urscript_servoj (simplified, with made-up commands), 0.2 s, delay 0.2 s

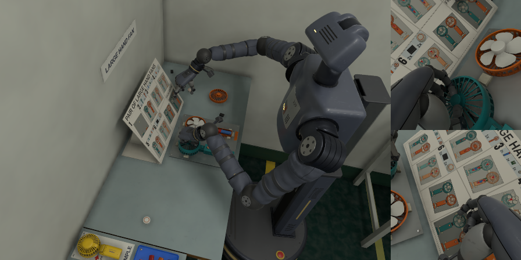R joints 25 62 -34 99 73 -51 -14, 529 -333 118, 2 2 -100, 83 55 3, 53, tips 17 2 122, 14 97 123, 6 44 74, -10 40 66, -21 40 59. L joints 23 4 -52 94 8 -68 20, 476 -88 44, 3 -3 -100, -82 58 -4, 8, tips 18 -31 106, 20 -63 108, 6 -45 63, -11 -43 56, -22 -42 51. Torso joints 750. Base. Camera 439 779 1169, 1 -64 -76, -99 -8 6
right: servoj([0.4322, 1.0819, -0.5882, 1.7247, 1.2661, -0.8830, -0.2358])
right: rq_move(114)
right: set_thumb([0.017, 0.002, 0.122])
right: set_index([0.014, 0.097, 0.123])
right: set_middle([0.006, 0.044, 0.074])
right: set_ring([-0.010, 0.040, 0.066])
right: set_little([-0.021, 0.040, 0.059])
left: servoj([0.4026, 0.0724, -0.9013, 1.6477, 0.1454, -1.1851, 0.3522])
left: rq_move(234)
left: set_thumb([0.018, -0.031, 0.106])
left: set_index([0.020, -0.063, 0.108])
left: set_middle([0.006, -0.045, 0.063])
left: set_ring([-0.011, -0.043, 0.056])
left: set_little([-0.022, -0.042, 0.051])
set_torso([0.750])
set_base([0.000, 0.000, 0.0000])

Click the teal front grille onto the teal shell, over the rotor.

right: servoj([0.4326, 1.0811, -0.5885, 1.7239, 1.2660, -0.8832, -0.2362])
right: rq_move(65)
right: set_thumb([0.016, -0.011, 0.123])
right: set_index([0.015, 0.105, 0.124])
right: set_middle([0.006, 0.043, 0.074])
left: servoj([0.4017, 0.0733, -0.9015, 1.6449, 0.1448, -1.1833, 0.3519])
left: rq_move(255)
left: set_thumb([0.019, -0.042, 0.101])
left: set_index([0.021, -0.049, 0.101])
left: set_ring([-0.010, -0.042, 0.056])
set_base([0.000, 0.000, 0.0001])
